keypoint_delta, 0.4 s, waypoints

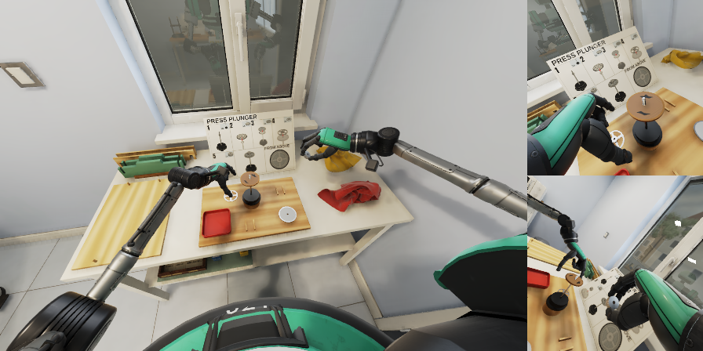R 151 395 456, -53 82 23, -75 -57 32, 17, tips 15 30 124, 24 62 125, 6 62 125, -10 43 56, -22 42 51. L -120 519 430, 38 92 8, -5 10 -99, 57, tips 15 2 124, 15 -96 126, 6 -43 74, -10 -40 66, -21 -39 60. Base. Head -9 47. Camera 1436, 0 74 67, 100 0 0

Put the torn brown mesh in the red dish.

R500500500490492505511508496t501511497i498492497m500495498r500500500l500500500 L524448485564471528507487521t500500500i500500500m500500499r500500500l501499500 B500500500
